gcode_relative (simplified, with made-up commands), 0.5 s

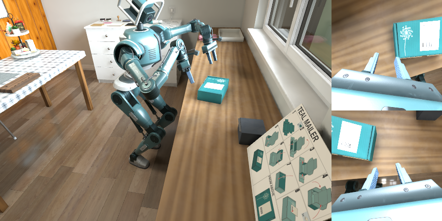R 424 -172 170, 43 -3 -90, 32 -93 18, 50. L 482 168 170, 34 -2 -94, -37 -92 -11, 45. Base. Camera 705 -1235 694, -32 76 -56, 93 37 -4

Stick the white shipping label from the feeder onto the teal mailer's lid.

T2 G91 G1 X-12.0 Y23.8 Z0.6 A0.6 B-1.7 C-1.0 S44.9
